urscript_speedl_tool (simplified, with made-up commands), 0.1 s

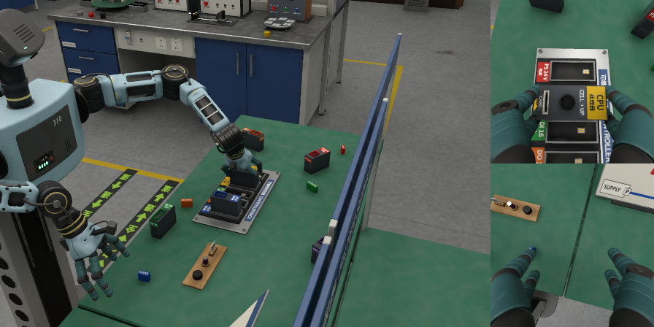R -311 780 764, 40 91 -4, -11 0 -99, 102, tips 19 -60 131, 19 59 131, -19 59 131, -19 -59 131. L -10 867 1303, 19 86 47, 93 -1 -36, 83, tips 18 49 131, 19 -50 131, -19 -50 132, -19 50 132. Base. Camera 939, 0 54 84, 100 1 0

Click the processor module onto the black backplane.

right: speedl(in_tool([-0.003, 0.003, -0.001, 0.00, 0.00, 0.00]), a=5)
right: rq_move(21)
right: set_thumb([0.000, 0.000, 0.000])
right: set_index([0.000, 0.000, 0.000])
right: set_middle([0.000, 0.000, 0.000])
right: set_ring([0.000, 0.000, 0.000])
left: speedl(in_tool([-0.009, -0.002, 0.013, 0.00, 0.00, 0.00]), a=5)
left: rq_move(100)
left: set_thumb([0.000, 0.000, 0.000])
left: set_index([0.000, 0.000, 0.000])
left: set_middle([0.000, 0.000, 0.000])
left: set_ring([0.000, 0.000, 0.000])
set_base([0.000, 0.000, 0.00])
